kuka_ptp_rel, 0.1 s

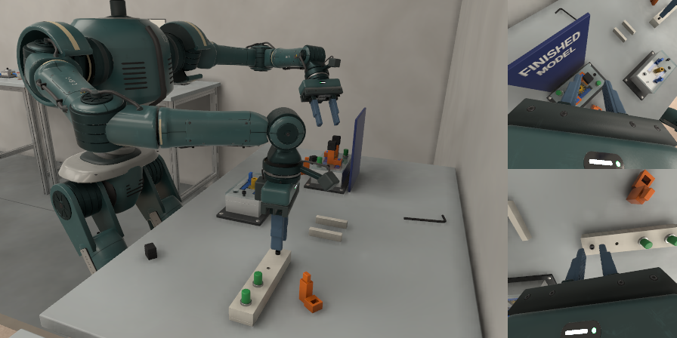R joints 77 25 -79 60 -103 90 20, 589 -191 58, -1 -1 -100, 24 -97 1, 26. L joints 68 72 -65 109 -87 57 -13, 507 267 173, 45 -46 -76, -72 -70 -1, 40. Torso joints 412. Base. Camera 869 -778 438, -46 81 -35, 87 50 1

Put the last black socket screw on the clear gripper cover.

R: PTP_REL {A1 -0.27, A2 0.05, A3 -0.08, A4 0.14, A5 -0.11, A6 -0.26, A7 0.11}
